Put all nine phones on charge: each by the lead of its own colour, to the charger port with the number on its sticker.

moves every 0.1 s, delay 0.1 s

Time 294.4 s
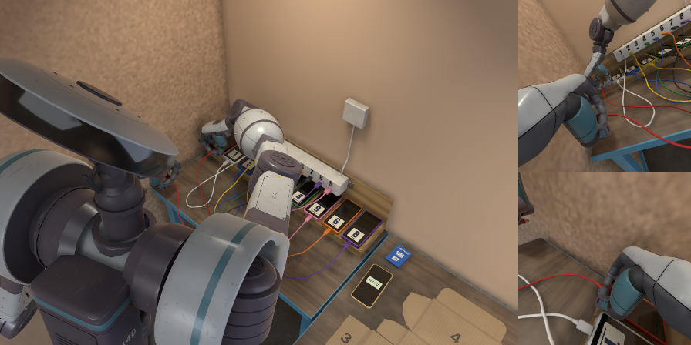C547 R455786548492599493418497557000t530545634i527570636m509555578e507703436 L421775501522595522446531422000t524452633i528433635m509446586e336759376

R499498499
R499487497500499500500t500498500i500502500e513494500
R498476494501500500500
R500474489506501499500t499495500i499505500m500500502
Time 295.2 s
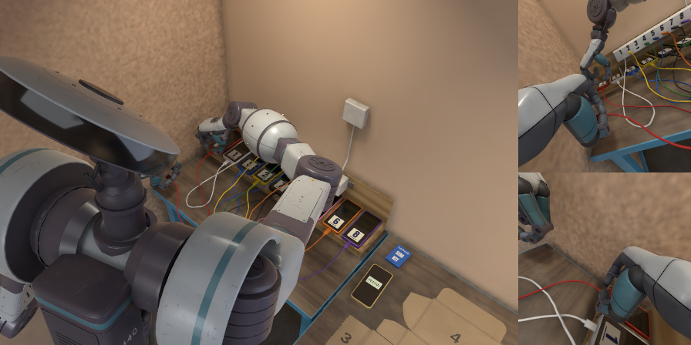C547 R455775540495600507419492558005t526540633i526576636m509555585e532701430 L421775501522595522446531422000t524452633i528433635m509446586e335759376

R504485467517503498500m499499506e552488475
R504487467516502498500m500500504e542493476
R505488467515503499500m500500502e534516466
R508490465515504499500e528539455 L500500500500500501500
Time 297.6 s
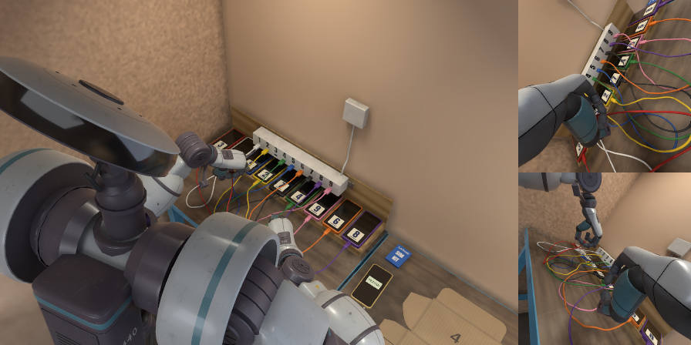C547 R512767433504585553493448585005t524540634i526576636m508554592e577725289 L475766497494594532405504468000t524452633i528433635m509446587e369763416

R516504478496519504500e483506478 L513498509497519500500
R512504483496520503500e479516485 L512498510497518500500
R509504486495520502500 L513498510497518500500
R508502488495520502500 L513497509497519500500
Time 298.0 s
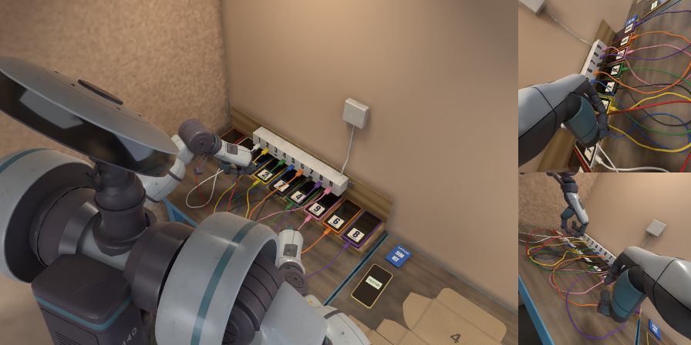C547 R518767424511587547519452585005t524540634i526576636m508554592e572725279 L481765501501595530400503495000t524452633i528433635m509446587e368757428

R507503490494519502500 L513498509497519500500
R506503491494519502500 L512498510497518500500
R506504493494519502500 L513498510497518500500e516487523
R505505495495516501500 L513498509497518501500e519487523
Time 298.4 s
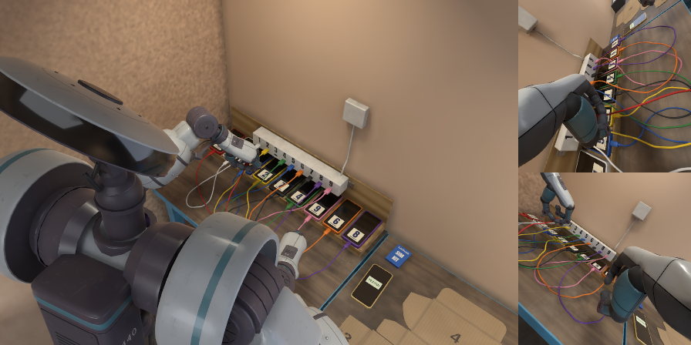C547 R521767419519591537543458580005t524540634i526576636m508554592e560736277 L487764504508596525403502522000t524452633i528433635m509446587e371751439

R502504498497509500500 L512498507497515501500
L506499504498508500500
hold
R500501499
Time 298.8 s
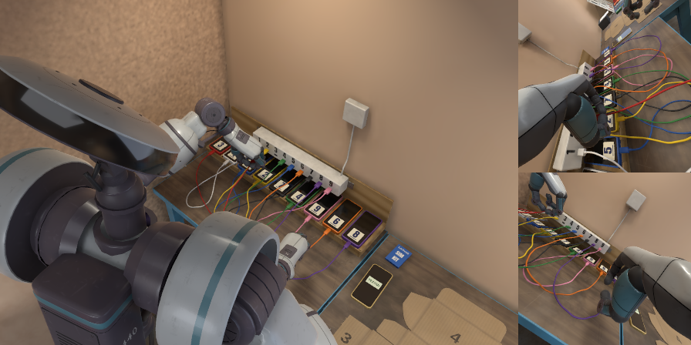C547 R522768419522592532552461576005t524540634i526576636m508554592e552743279 L491764507512597520408503539000t524452633i528433635m509446587e377746447

hold
hold
R502501499499504501500 L506501505499507501500
R503501497498508502500 L513501510497515502500
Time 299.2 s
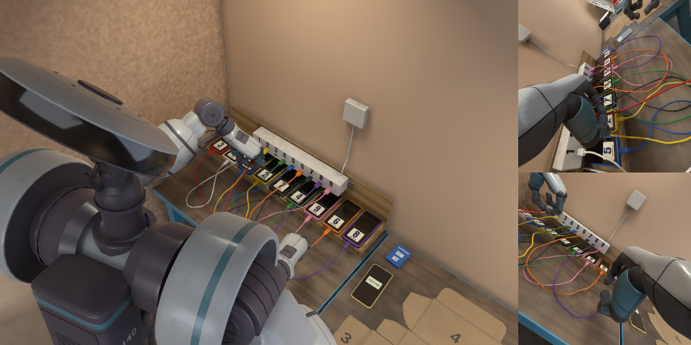C547 R522768418523592532553461575005t524540634i526576636m508554592e552743279 L491764506512597520408503540000t524452633i528433635m509446587e377747447

R503501497497510502500 L517501514496518502500
R503501497497509501500 L518506515495517503500
L519513517493511505500
R500500499499502500500 L520517518492506507500
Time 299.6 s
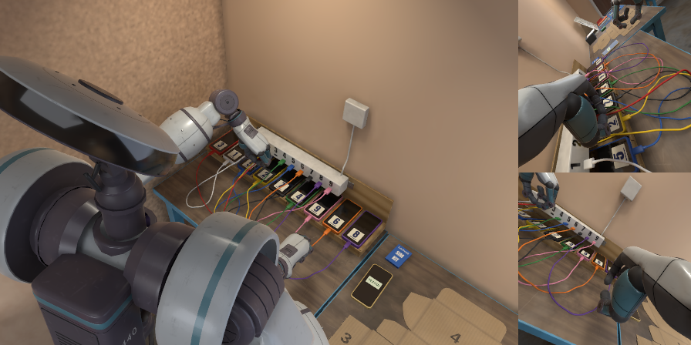C547 R524768417524594526563465569005t524540634i526576636m508554592e545749281 L498766512512599511421503561000t524452633i528433635m509446587e388739456

L517515515494502505500
L512509511497501503500
L504504506
L501500502
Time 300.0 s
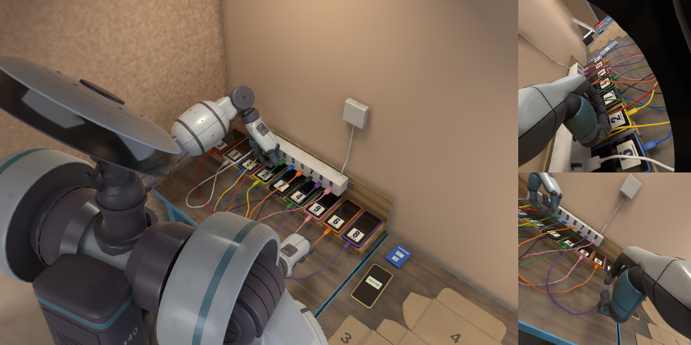C547 R524768417524594525564465569005t524540634i526576636m508554592e544750282 L504772517506600502423503564000t524452633i528433635m509446587e402733462

hold
hold
hold
hold
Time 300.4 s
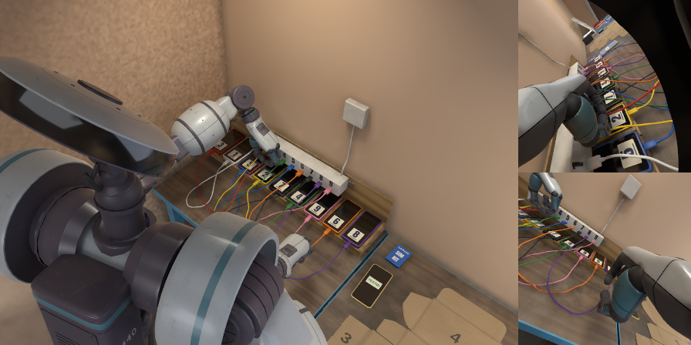C547 R523768417524594525564465569005t524540634i526576636m508554592e544750282 L504771518506600503423502564000t524452633i528433635m509446587e403732462

hold
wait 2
L501500500
L502500501
L503500502
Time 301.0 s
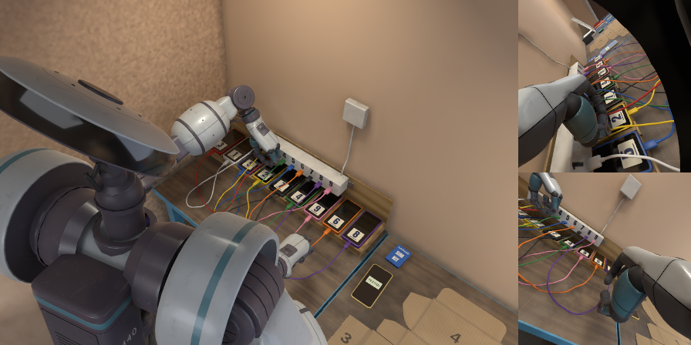C547 R523768417524594525564465569005t524540634i526576636m508554592e544750282 L504771518506600503423502564000t524452633i528433635m509446587e403732462

L503500502
L503501502
hold
L501500501
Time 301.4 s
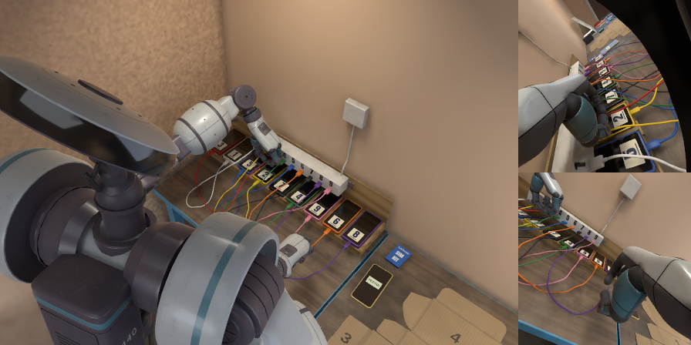C547 R523768417524594525564465569005t524540634i526576636m508554592e544750282 L505772518506600503423502564000t525452633i528433635m509446587e404732463

L500499502
L500498502
L500497502
L501499501
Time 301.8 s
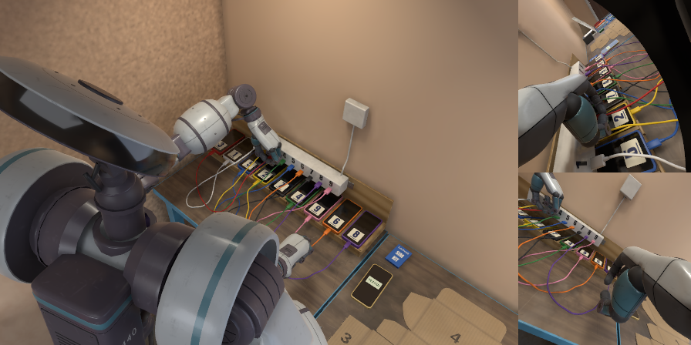C547 R523768417524594525564465569005t524540634i526576636m508554592e544750282 L505771519506600503423502564000t525452632i528433635m509446587e404731463

L501501501
L502503500
L502503501
L502501502
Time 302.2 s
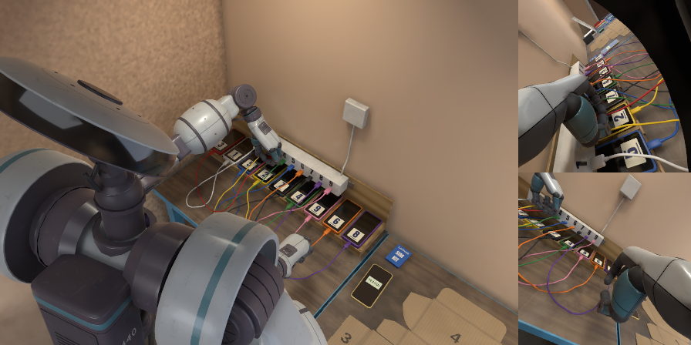C547 R523768417524594525564465569005t524540634i526576636m508554592e544750282 L506771519506600503423502564000t525452632i528433635m509446587e404731463

L502499502
L504498503499502500500
L506499504499504501500
L507499503498506502500
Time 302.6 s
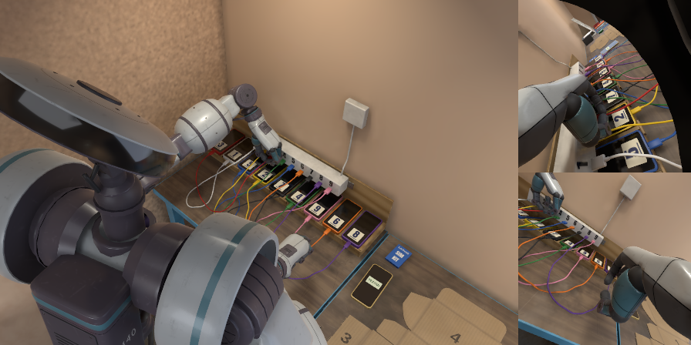C547 R523768416524594525564465569005t524540634i526576636m508554592e544750282 L506771519505600502424503565000t526452632i528433635m509446587e405731463

L508499503497506502500
L507499503498505501500
L505500504
Lt496496499i501505498
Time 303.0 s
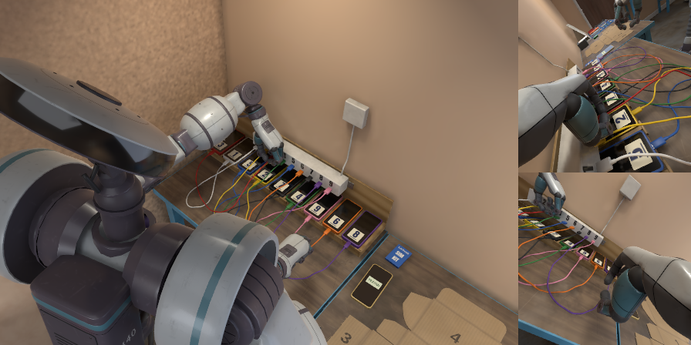C547 R523768416524594525564465569005t524540634i526576636m508554592e544750282 L507771518504600500429503571000t529452632i527432635m509446587e410727465

hold
Lt496495498i501507497m500500499
Li501508496m500500498
Lt497494497
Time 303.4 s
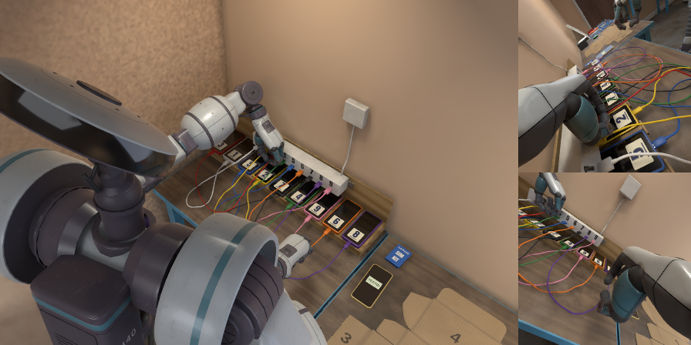C547 R523768416524594525564465569005t524540634i526576636m508554592e544750282 L508771519504600500429503571000t528452633i527431636m509446587e410727466

Li502509495
L504500505t497493496
L506500507499501501500t497492496i502510494
L508499508
L509498509500501501500t497491496i502511494e509487508
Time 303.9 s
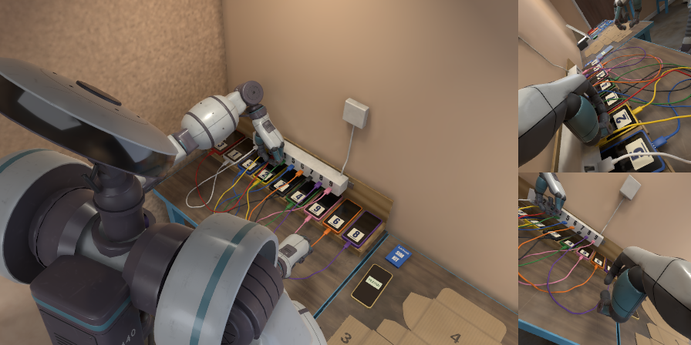C547 R523768416524594525564465569005t524540634i526576636m508554592e544750282 L508771519503600499430503571000t529452633i528431636m509446586e411726466

L508499509500501500500t497491495i502512493e507487507
Lt496491495m500500499e507490505
Lt496490494i502514492
L506500510
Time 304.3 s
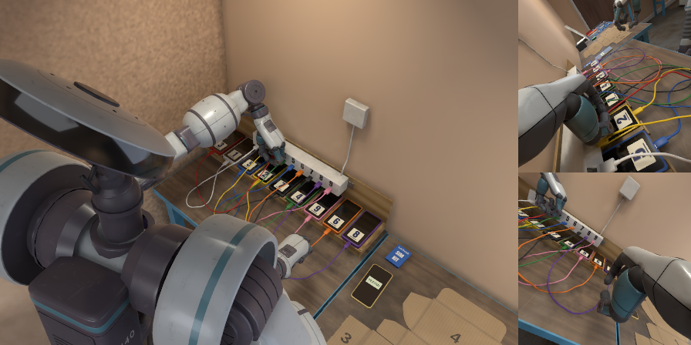C547 R523768416525593526563465569005t524540634i526576636m508554592e544750282 L508770518502600498431503572000t530451633i528430637m509446585e412724467

hold
Lt495489494i501515491m500500499
hold
L504500508t496488493i502517490
